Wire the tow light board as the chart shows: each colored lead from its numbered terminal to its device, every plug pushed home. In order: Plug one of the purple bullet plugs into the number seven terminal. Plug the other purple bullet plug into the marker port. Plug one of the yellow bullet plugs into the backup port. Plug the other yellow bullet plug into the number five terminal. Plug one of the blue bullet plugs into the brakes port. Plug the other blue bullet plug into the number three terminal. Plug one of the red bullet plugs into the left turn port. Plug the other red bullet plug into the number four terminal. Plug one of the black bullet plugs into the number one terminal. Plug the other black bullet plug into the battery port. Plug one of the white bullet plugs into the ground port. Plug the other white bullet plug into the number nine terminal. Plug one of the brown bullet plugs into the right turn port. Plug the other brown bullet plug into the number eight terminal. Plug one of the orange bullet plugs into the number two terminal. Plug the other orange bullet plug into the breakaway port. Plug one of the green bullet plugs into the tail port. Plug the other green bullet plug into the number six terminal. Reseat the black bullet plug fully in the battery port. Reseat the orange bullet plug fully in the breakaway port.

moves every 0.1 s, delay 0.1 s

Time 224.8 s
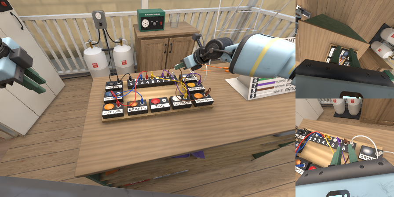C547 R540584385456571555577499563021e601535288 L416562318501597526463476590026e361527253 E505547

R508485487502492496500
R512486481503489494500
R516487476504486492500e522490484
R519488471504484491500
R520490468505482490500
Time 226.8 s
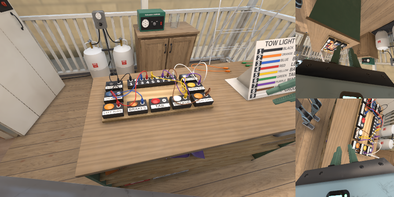C547 R591561307445582516443449564021e645537229 L354560305557572540444499583026e354550220 E505547

L495500500
hold
hold
hold
hold
B501499499
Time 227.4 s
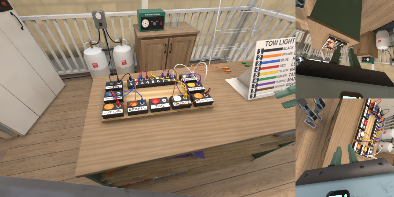C547 R593560304445582515441449562021e646537226 L351560305559571539444500583026e354549221 E505547

R500500500500499500500 B502496497
B504491494
B506487491
L502499501 B508482488
B509478486
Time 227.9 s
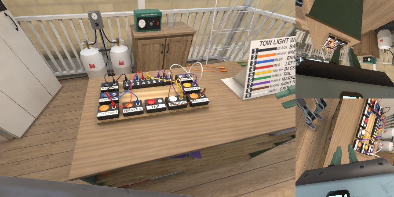C547 R593560304445582514440449562021e645537227 L351560305559571539444500583026e353549220 E505547

B511475483
B513472481
B514468479
B515465477
B516464475
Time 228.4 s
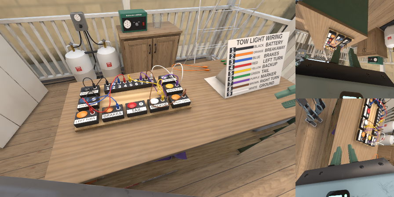C547 R593560304445582514440449562021e644537227 L351560305559571539444500583026e352549219 E505547

B517463474
B517462474
B517461474
B517461474
B516462475
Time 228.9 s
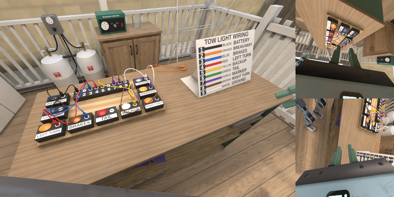C547 R593560304445582514440449562021e643537227 L351560305559571539444500583026e352549218 E505547

B515464476
B515466477
B514467478
B513470480
B512474482
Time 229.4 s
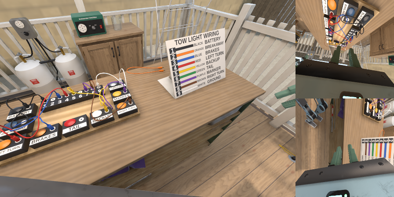C547 R593561304445582514440449562021e644537227 L351560305559571539444500583026e352549219 E505547

B510478484
B508481487
B507485490
B505490493
B503495496
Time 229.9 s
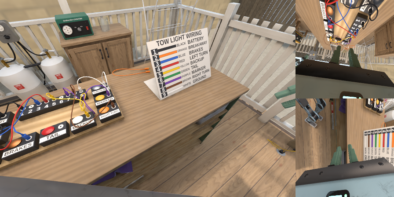C547 R593561304444582514440449561021e644537227 L351559305559571539444500583026e353549220 E505547

L498501500500500499500 B502498498
B504496497
B509491492
B514485486
B520479482
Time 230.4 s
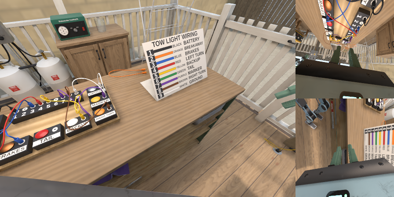C547 R593560304445582514440449561021e645537227 L351560305559570539444500583026e354549220 E505547

B524474478
B528470475
B530467472
B533465469
B534464468
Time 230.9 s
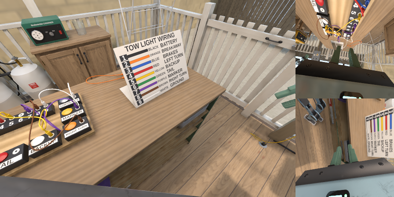C547 R593560304445582514440449562021e643537226 L351560305559570539445500583026e352549218 E505547

B535462467
B535462467
B535462467
B533464468
B531466471
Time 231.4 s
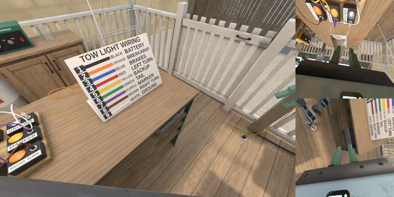C547 R593561304445582514440449562021e643537226 L351560305559570539445500583026e352549217 E505547

B529470474
B525474477
B521478480
B516483484
L499500498 B512488489
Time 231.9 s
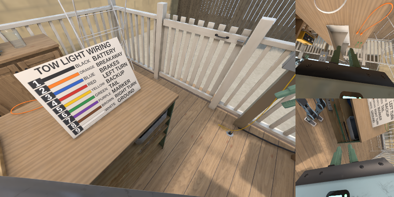C547 R593561304444582514440449562021e644537226 L351560305559571539444500583026e353549219 E505547

B507493494
hold
hold
hold
hold
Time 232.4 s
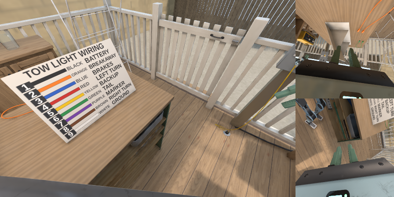C547 R593560304445582514440449561021e646537227 L351560305559570539444500583026e354549221 E505547

hold
E501500
E514498
E541494
E575489
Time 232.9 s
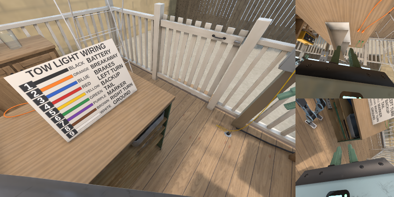C547 R595561301445582516442449563021e645537222 L353560309560570538447500585026e354549225 E506547

E607485
E630482
E641481
E637481
E618483
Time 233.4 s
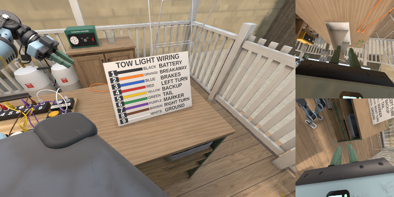C542 R619562235463582544488449585021e616539141 L424562377571570497504500600026e377551308 E541542

E589487
E553493
hold
hold
hold
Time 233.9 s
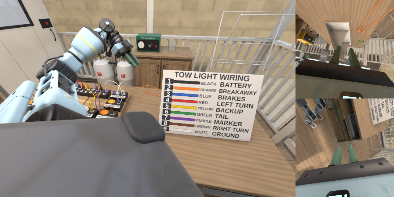C539 R613563189483582554520449584021e575540104 L485563395565570471541500591026e416552348 E563539

hold
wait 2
L513508501
L527516503
L541524504500501500500
L548528505
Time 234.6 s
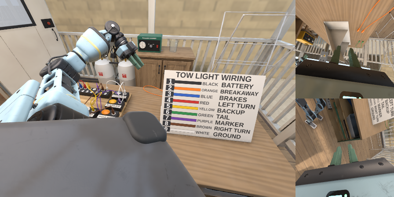C539 R613563189483582555521449583021e575540103 L492566395565570470542500591026e418551349 E563539

L552530505
L552531506500501500500
L551531506
L551532505501500500500
L548537505501500500500
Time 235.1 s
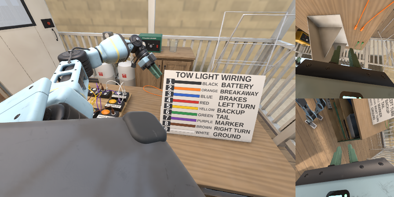C539 R613563189483582554521449583021e574540103 L518582398564570468544501590026e433544357 E563539

L542543505e543497510
L533550504
L524551504501500500500
L513546502
L506533501
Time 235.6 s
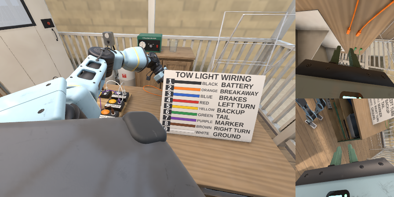C539 R613563189483582554521449583021e574540103 L538606400563571468545501590026e455545362 E563539

L501518501
L501506500
hold
hold
hold
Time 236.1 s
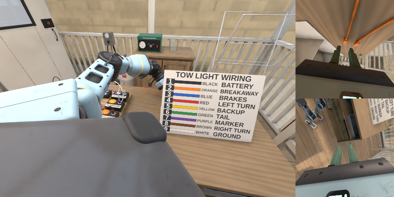C539 R613563189483582555521449583021e574540103 L540616400563571469544500590026e459549362 E563539

hold
L499499500
hold
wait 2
L501505499
L503510497
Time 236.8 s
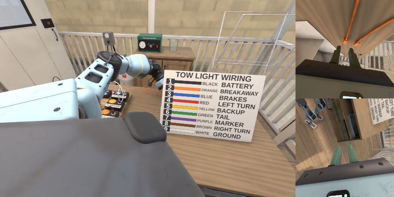C539 R613563189483582555521449583021e574540103 L539615400563571469544500590026e459549362 E563539

L503515498500500499500
L501517499
L500514500
L500509500
L500504500
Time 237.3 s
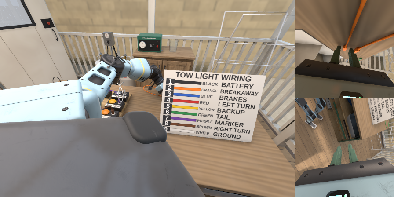C539 R613563189483582555521449583021e574540103 L540622399564571469544500590026e461552362 E563539

hold
L500501500500500500474
hold
hold
hold
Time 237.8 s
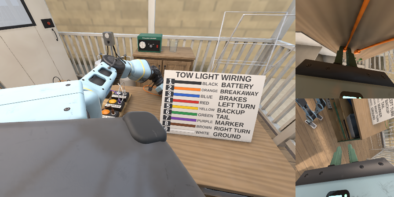C539 R613563189483582555521449583021e574540103 L540623400564570469545500590011e461553362 E563539

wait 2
L500497500
L500492500
L500483500
L499476500
L496465500501500501500e488481501
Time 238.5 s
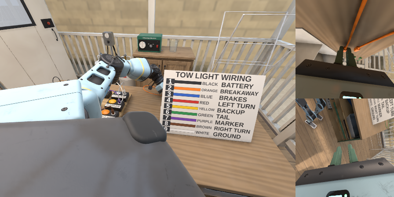C539 R613563189483582555521449583021e574540103 L540620399564571469544500590011e459551362 E563539

L491457501502501501500e481479499
L479452502506501502500
L465454503509502504500
L454459504513503505500
L447468505515503506500
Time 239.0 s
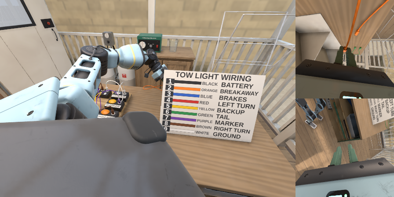C539 R613563189483582555521449583021e574540103 L531597400561575474546493589011e445542360 E563539

L442476507516504507500
L438482508517504508500
L436487508517505510500
L435491507517505510500
L434494507517505511500e470519480
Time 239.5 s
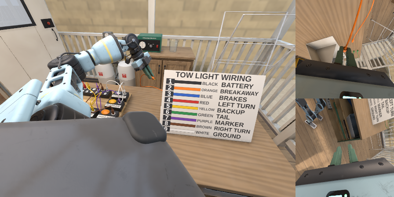C539 R613563189483582555521449583021e574540103 L501584404549587495554474580011e422550351 E563539

L434496508516505511500e473520479
L434498508516506512500e475518478
L434500508516506513500e475513477
L434500508515506513500e477511477
L433501508515506514500e477512474
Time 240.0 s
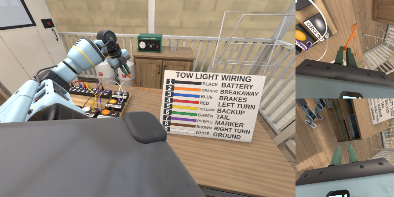C539 R613564189483582555521449583021e574540103 L466582407531593519567464565011e407560339 E563539

L434502507514506514500e478510473
L434503508514506515500e478506472
L433504508514505515500e479505471
L434505507513505515500e481506470
L434507507512505516500e483504471
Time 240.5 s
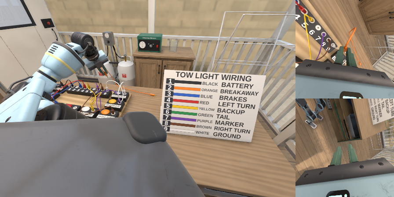C539 R612563189483582555521449583021e574540103 L430582411510591541583470548011e395564325 E563539

L434510508512504517500e485504472
L435512508512504517500e487507471
L437516506511504516500e490509474
L441524506509503515500e493511475
L448531506508502514500e496512480
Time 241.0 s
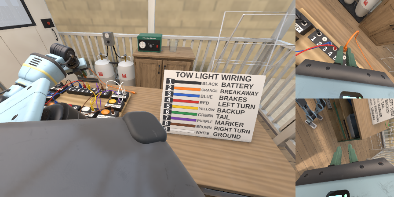C539 R613563189483582555521449583021e574540103 L394587414488580559593488535011e388567310 E563539

L466533504506501510500e497508485
L483530502503501505500e496498491
L495518500
L499510500
L500507501499499500500
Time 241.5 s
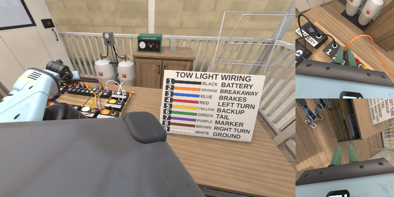C539 R613563189483582555521449583021e574540104 L378600416478571567595500532011e386569303 E563539

hold
hold
L501507501e499495502
L501508501498499500500e498491502
L501509501e499493503
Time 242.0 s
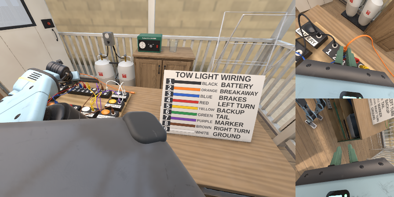C539 R613564189483582555521449583021e574540104 L378600416478571567595500532011e385568303 E563539

L501509501e499493503
L500509501498500499500
hold
hold
hold
